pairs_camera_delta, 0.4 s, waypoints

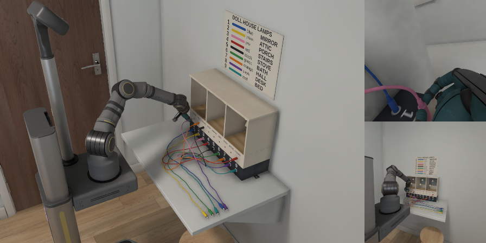R 39 -3 2030, 54 66 52, -39 -36 85, 2, tips 14 29 90, 16 48 92, 6 38 52. Base. Camera 1189, 0 -84 -54

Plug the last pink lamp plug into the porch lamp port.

position x=+10 y=-2 z=+4 rotation rx=-0.1 ry=+0.4 rz=+0.2 grip=-2 thumb thumb_x=+2 thumb_y=+8 thumb_z=-3 index index_x=+1 index_y=-8 index_z=-5 middle middle_x=+0 middle_y=+0 middle_z=+1 | base forward=+0 left=+0 turn_left=+0.0
